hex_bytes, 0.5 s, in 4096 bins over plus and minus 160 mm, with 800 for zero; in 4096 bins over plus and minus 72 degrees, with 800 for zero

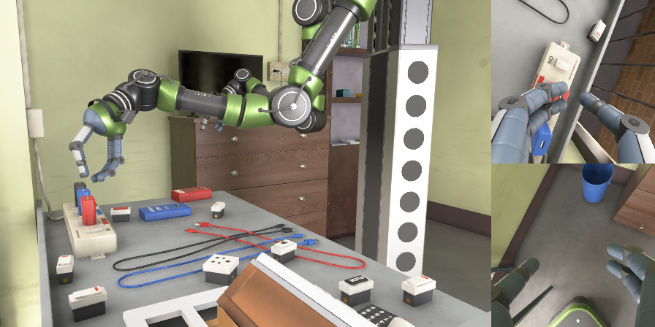R -143 100 1601, -44 87 21, 52 6 85, 82, tips 0 -50 145, 12 49 146, -12 49 146. L -308 138 763, -12 88 -45, -62 -42 -66, 13, tips 0 16 145, 12 -15 146, -12 -14 146. Base. Camera 1003, 0 16 99, 100 0 0

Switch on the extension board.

800800800800800800599800800800800800800800800800910844A5D95E96CA2DE41800800800800800800800800800800800800
